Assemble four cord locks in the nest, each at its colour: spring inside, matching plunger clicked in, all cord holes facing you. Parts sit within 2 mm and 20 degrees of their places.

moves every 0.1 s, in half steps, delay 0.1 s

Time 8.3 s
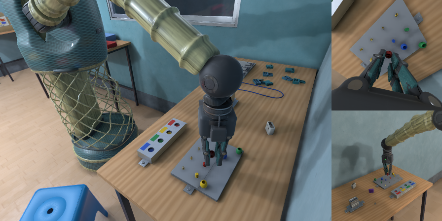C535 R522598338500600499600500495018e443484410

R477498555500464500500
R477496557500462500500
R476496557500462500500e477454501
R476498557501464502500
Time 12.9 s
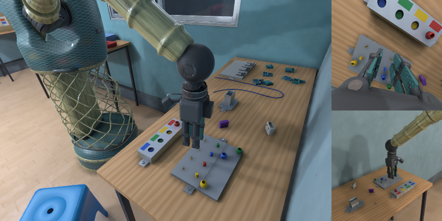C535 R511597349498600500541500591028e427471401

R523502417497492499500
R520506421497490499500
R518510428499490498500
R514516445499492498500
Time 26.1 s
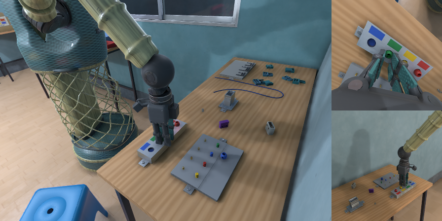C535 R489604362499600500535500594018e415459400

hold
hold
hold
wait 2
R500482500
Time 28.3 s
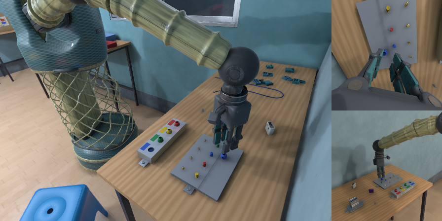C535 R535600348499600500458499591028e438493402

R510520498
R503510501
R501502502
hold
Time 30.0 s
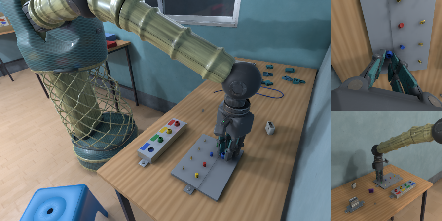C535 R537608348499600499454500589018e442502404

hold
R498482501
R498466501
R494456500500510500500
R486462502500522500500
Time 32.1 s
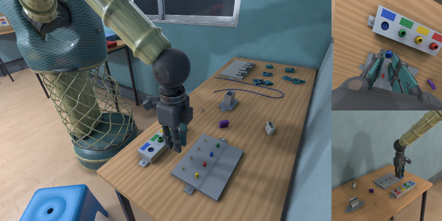C535 R496597349499600500558500581018e417462399

R443504503500538500500e483472507
R449506503501538502500e491476510
R460510503499534503500e499486507
R471514503499526503500e502494506
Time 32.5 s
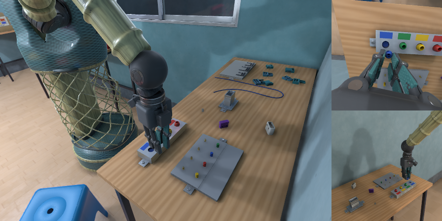C535 R484598349500600500579500561018e413456400

R484516502500516500500e505502502
R494516502
R498508501500502500500
hold
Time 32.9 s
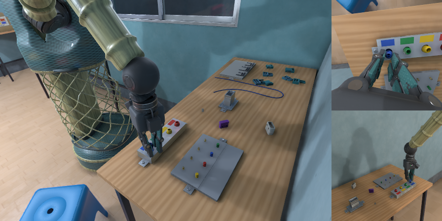C535 R479601350499600500587501550018e414456401

hold
hold
R501506502
R501510502
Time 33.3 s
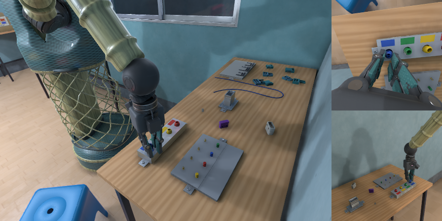C535 R479602349499600500587501549018e414456401

R501510502
R501508502
hold
R498500501
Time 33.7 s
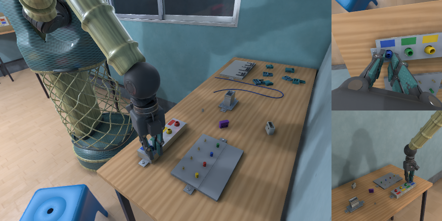C535 R479604350499600500587501550018e415458400

hold
hold
R501500502500500500510
hold
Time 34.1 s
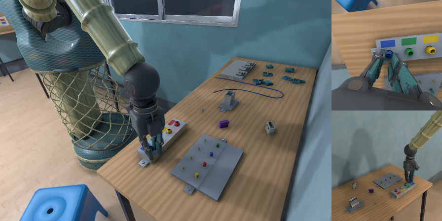C535 R479604350499600500587501550018e415458400

hold
hold
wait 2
R500482500
R501466502
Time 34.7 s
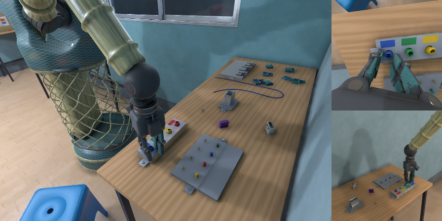C535 R479604350499600500587501550028e415458400

R510466504498506501500
R525476507498512501486
R545484510500514500500
R559490513500516500500
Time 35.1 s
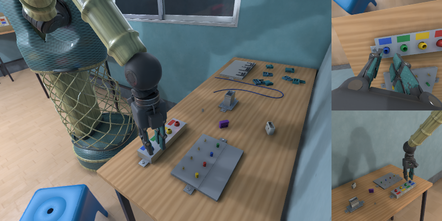C535 R482598350499600499589501546027e416455403

R574494518500518500500
R589494522500520500500
R594498525500518500500
R593502523500518500500e558540526
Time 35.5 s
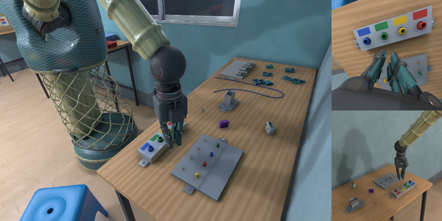C535 R498597354499600500594501533014e427459409

R587508519499518498500
R578512516499518498500
R561518517500516500500
R544522513499514498500
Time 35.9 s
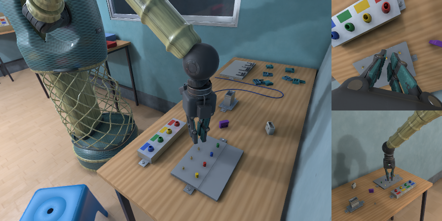C535 R517598358499600500598501520014e439468415

R524526506499508498500
R509526501
R503516501
hold
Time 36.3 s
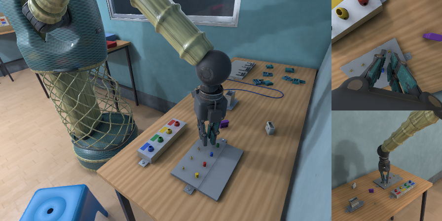C535 R523604359499600500599501514014e445475417

hold
hold
hold
hold
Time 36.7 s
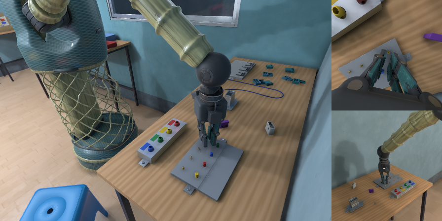C535 R524605359499600500599501514014e445476417

R499506503
R499512503
R500514500
R502510499
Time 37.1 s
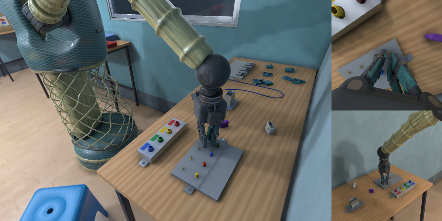C535 R523606359499600500599501514014e445477417

R501506502
R499502503
R499500503500500500486
hold
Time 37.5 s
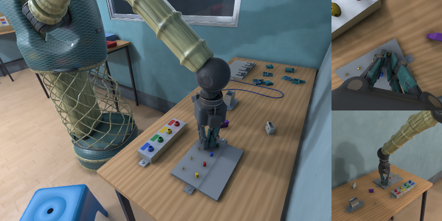C535 R524608359499600500599501514014e446478416

R500500500
hold
hold
hold
R500482500
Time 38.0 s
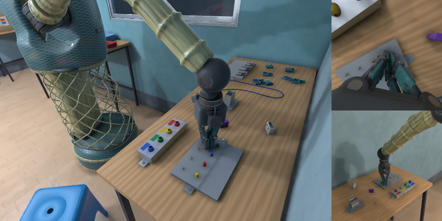C535 R524608359499600500599501514004e446478416

R499466503
R493456509500494500500
R483456517500484500500
R472464526500478500500
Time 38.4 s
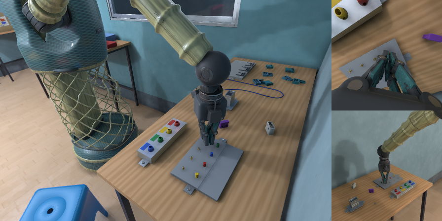C535 R523602360499600500599501516004e444473417

R462472535500476500500
R453484545500476500500
R446490552501474502500
R446498552501474502500
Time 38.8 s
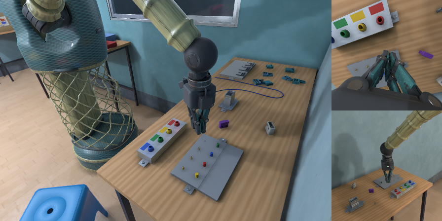C535 R515597367500600500595500532004e438461418

R450502546501476502500e470462499
R461506537501478502500e475476497
R474508528500482500500e484486498
R485510517500488500500
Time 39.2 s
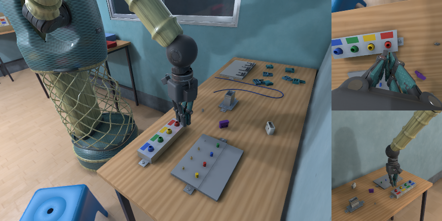C535 R505597377499600500587501549004e431453418

R492510507
hold
hold
hold
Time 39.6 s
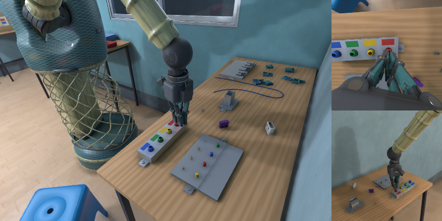C535 R502599379499600500584501554004e431452418

hold
R501504502
R501510502
R499512503
R498508501
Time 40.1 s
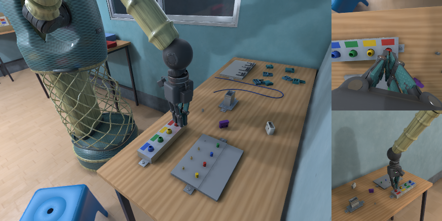C535 R502600379499600500584501554004e431453418

R500502500
hold
hold
hold
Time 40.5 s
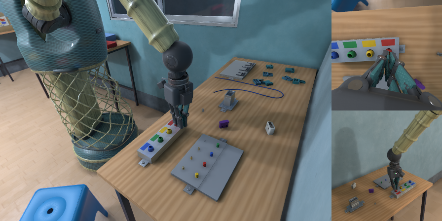C535 R502601379499600500584501554004e431454418

R499498503500500500510
R499498503500500500509
hold
hold
hold
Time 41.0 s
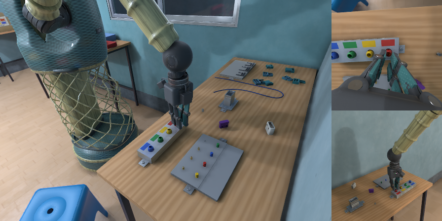C535 R502601379499600500584501554015e431454418

hold
R500482500
R501468497
R505468491500508500500
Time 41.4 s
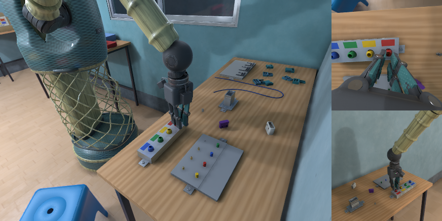C535 R502600379499600500584501554015e431453418

R509478479500516500500
R517486463500520500500
R524490447500524500500
R532494435500526500500
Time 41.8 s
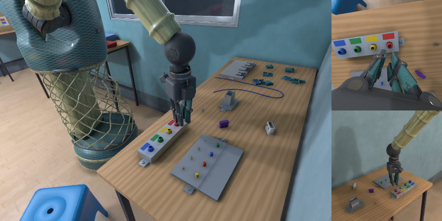C535 R505595374499600500589501546015e431452418

R538500429498526501500
R538508429498526501500
R533516433500524500500
R524526447499522498500
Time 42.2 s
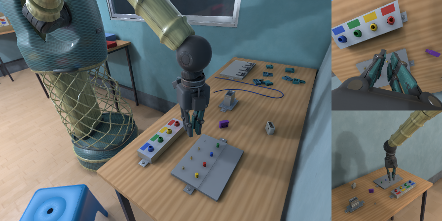C535 R512595359498600500596502527015e436462415

R517534463499518498500
R511536480497512499500
R506534493
R502520499
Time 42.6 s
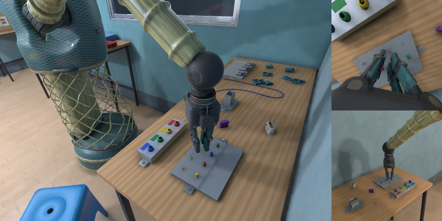C535 R516602350499600500599501514015e440474413

hold
R499498503
hold
R501500502
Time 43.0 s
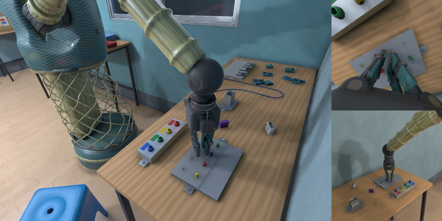C535 R517605350499600499599501514015e441476412

R500506500
R499512503
R499514503
R501510502
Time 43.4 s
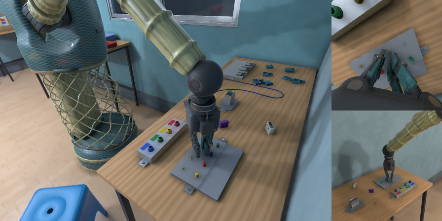C535 R517606350499600499599501514015e441477412

R500506500
hold
hold
R501498502500500500485
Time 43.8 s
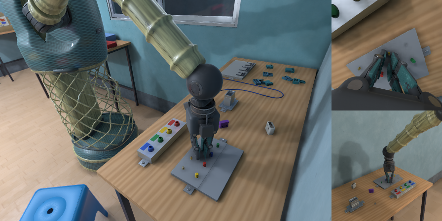C535 R517608350499600499599501514015e442478412

hold
hold
hold
hold
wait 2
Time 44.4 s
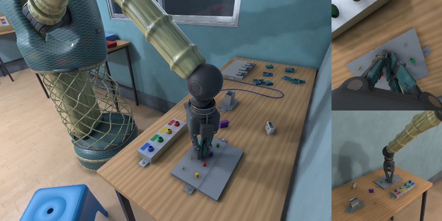C535 R517608350499600499599501514005e442478412

hold
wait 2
R498482501
R499466503e486478497
R493456509500492500500e480466497
